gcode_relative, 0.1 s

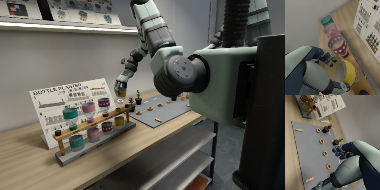R 389 -236 1133, 1 0 -100, 64 76 1, 81, tips 13 -10 103, 18 89 104, 3 90 105, -11 90 102. L 452 277 1030, 28 7 -96, 57 -81 10, 49, tips 13 -7 105, 20 -69 105, 5 -68 105, -8 -31 53. Base. Camera -284 471 1218, 88 -38 -28, -41 -91 -5

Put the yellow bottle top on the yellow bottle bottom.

T2 G91 G1 X-2.7 Y4.6 Z-3.7 A-0.1 B-0.2 C2.2 S34.2
